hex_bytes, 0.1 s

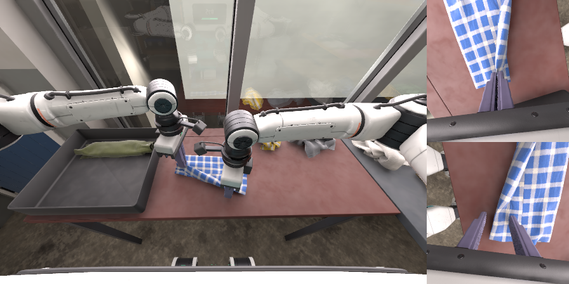R 54 453 202, 1 100 0, 22 0 98, 50. L -110 428 277, 1 100 0, -19 0 -98, 2. Base. Head 0 49. Camera 1276, 0 75 66, 100 0 0

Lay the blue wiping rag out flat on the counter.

81B806819800800838B08800800800800800800FEC800800800800800
